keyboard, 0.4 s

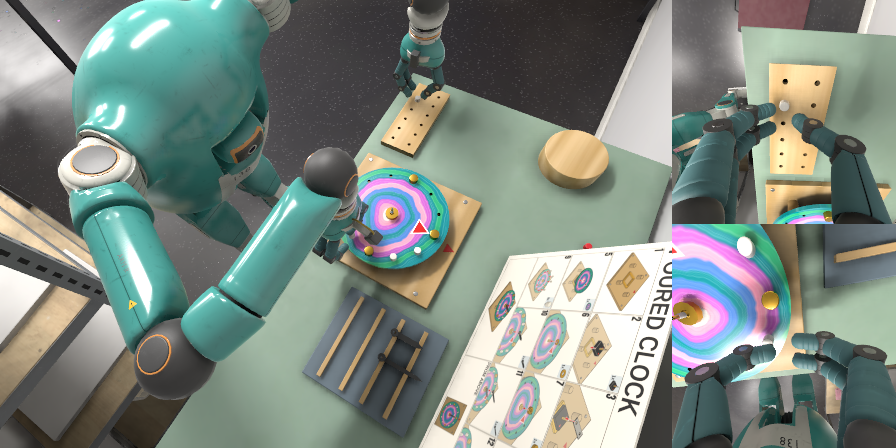R -49 683 286, 1 100 1, -61 1 -79, 15, tips 0 -17 130, 12 15 130, -12 16 130. L 117 691 645, 0 100 0, 85 0 -53, 17, tips 0 17 145, 12 -17 147, -12 -16 146. Base. Camera 1594, -9 90 42, 100 10 0

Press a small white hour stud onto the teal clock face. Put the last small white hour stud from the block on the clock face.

R> d1 f3 L> d1 f4 x1
